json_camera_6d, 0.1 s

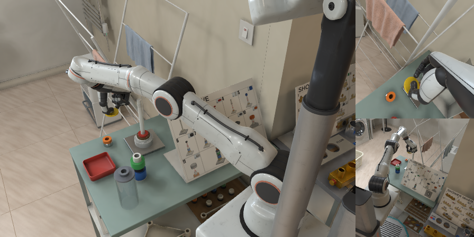R -263 -33 1450, 2 81 59, 63 -46 62, 3, tips 24 49 155, 25 83 157, 9 63 89, -14 61 80, -31 59 72. Base. Camera 1035, -3 -78 -62
{"arm": {"position": [-0.263, -0.033, 1.450], "rotation": [-0.773, -0.365, 0.519, 0.634, -0.464, 0.618], "gripper": 0.003, "thumb": [0.024, 0.049, 0.155], "index": [0.025, 0.083, 0.157], "middle": [0.009, 0.063, 0.089], "ring": [-0.014, 0.061, 0.080], "little": [-0.031, 0.059, 0.072]}, "base": [0.000, 0.000, 0.000]}

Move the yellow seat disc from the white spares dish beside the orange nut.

{"arm": {"position": [-0.268, 0.011, 1.484], "rotation": [-0.806, -0.348, 0.479, 0.592, -0.481, 0.646], "gripper": 0.000, "thumb": [0.025, 0.055, 0.152], "index": [0.026, 0.077, 0.154], "middle": [0.009, 0.064, 0.090], "ring": [-0.014, 0.061, 0.080], "little": [-0.030, 0.059, 0.072]}, "base": [0.000, 0.000, 0.000]}
